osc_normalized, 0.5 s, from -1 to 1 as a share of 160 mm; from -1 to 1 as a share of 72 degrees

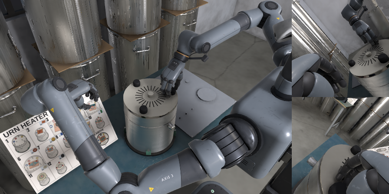R 430 33 283, 0 0 -100, -6 100 0, 36, tips 17 21 123, 26 73 124, 6 73 124, -13 40 65. L 523 368 373, 10 -33 -94, -26 90 -35, 20, tips 17 -29 123, 25 -65 125, 6 -65 124, -14 -66 121. Base. Camera -51 625 991, 52 -48 -70, -67 -74 0

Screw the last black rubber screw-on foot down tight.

[-0.007, 0.001, 0.002, 0.003, 0.001, 0.635, 0.50, 0.002, 0.019, 0.002, 0.002, -0.008, 0.000, 0.000, -0.011, 0.000, 0.000, 0.000, 0.000, 0.000, 0.000, 0.000, 0.000, 0.000, 0.000, 0.58, 0.000, 0.000, 0.000, 0.000, 0.000, 0.000, 0.000, 0.000, 0.000, 0.000, 0.000, 0.000, 0.000, 0.000, 0.000]
